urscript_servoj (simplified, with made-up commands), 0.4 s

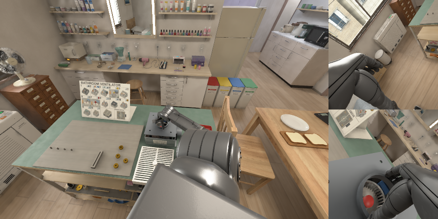R joints -21 39 26 99 21 -60 38, 371 -565 133, 2 -2 -100, 70 -72 2, 81, tips 12 -12 103, 18 89 104, 3 89 105, -10 87 102, -23 84 88. L joints -57 73 75 129 79 -75 23, 384 414 421, 0 0 -100, -100 0 0, 81, tips 13 10 103, 18 -89 104, 3 -90 105, -11 -90 102, -24 -88 86. Torso joints 880. Base. Head -62 42. Camera 90 -74 757, 34 -66 -67, -89 -46 0
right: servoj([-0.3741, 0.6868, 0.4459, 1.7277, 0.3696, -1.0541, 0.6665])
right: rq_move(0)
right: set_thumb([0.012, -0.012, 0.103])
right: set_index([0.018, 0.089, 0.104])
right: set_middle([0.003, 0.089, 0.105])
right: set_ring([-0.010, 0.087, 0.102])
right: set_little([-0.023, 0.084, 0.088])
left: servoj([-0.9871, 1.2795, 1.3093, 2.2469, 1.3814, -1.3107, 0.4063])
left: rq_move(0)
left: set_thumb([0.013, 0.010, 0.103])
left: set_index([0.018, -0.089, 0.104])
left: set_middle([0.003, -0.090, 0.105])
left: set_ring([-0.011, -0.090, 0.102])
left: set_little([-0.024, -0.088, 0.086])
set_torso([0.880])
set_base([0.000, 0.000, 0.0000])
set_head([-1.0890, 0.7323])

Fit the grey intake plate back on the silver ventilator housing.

right: servoj([-0.3552, 0.6769, 0.4254, 1.6875, 0.3694, -1.0407, 0.6655])
right: rq_move(24)
right: set_thumb([0.012, 0.026, 0.106])
right: set_index([0.017, 0.069, 0.108])
right: set_middle([0.004, 0.077, 0.106])
right: set_ring([-0.009, 0.079, 0.103])
right: set_little([-0.024, 0.085, 0.087])
left: servoj([-0.9871, 1.2786, 1.3093, 2.2469, 1.3816, -1.3106, 0.4056])
set_base([0.000, 0.000, 0.0004])
set_head([-1.0872, 0.7321])
